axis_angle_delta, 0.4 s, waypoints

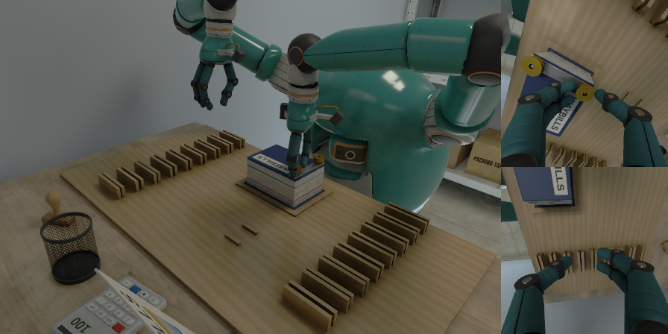R 395 -199 205, 10 0 -99, 99 1 10, 35, tips 0 -27 146, 12 26 146, -12 25 146. L 368 35 116, 1 0 -100, 89 46 1, 29, tips 0 24 145, 12 -23 147, -12 -23 146. Base. Camera 962 488 512, -62 -62 -48, -71 70 2

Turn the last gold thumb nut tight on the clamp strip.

right position: 0.0 0.1 0.0; rotation: -0.89 -0.27 0.36 0.3; gripper: 3.6; thumb: 0.0 0.0 0.0; index: 0.0 0.1 0.0; middle: 0.0 0.0 0.0
left position: 0.1 0.0 0.0; rotation: 0.00 0.00 1.00 36.8; gripper: 1.8; thumb: 0.0 -0.5 0.0; index: 0.0 0.7 0.0; middle: 0.0 0.6 0.0
base: 0.0 0.0 0.0
